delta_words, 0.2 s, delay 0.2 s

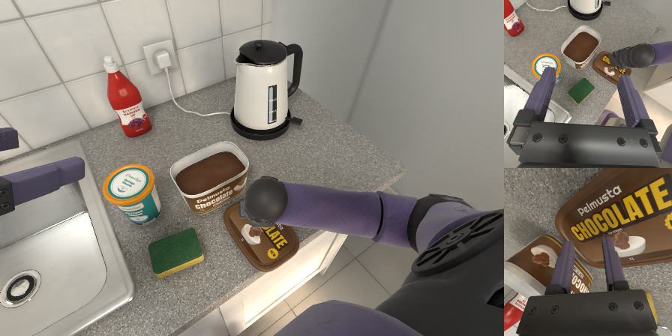R 17 488 287, -2 91 42, 4 42 -91, 30. L -180 162 149, 35 50 79, 91 2 -42, 68. Camera 535, 0 77 64, 100 0 0

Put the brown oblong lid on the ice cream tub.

R right 1 down 19 away 1 tipright 1 L right 0 tipaway 0
